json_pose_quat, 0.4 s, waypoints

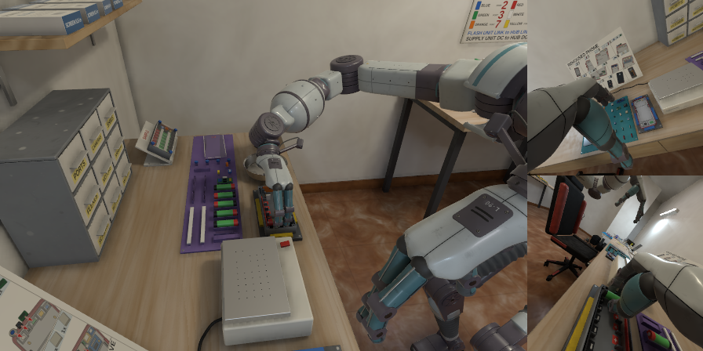R 679 -242 46, 11 36 -92, 18 91 38, 13, tips 21 41 154, 34 74 155, 9 75 154. L 665 189 271, 0 0 -100, -100 0 0, 119, tips 22 14 152, 30 -130 154, 6 -130 154. Base. Camera 925 360 621, -26 -79 -56, -95 31 0
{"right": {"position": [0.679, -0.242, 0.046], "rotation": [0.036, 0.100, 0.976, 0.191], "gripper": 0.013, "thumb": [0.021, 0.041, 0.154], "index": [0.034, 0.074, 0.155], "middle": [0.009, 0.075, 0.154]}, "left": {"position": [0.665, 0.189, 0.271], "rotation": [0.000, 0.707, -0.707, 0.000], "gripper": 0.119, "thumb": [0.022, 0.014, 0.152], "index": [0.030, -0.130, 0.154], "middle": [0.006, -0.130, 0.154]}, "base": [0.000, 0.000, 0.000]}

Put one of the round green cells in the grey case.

{"right": {"rotation": [0.035, 0.100, 0.976, 0.190], "gripper": 0.011}}
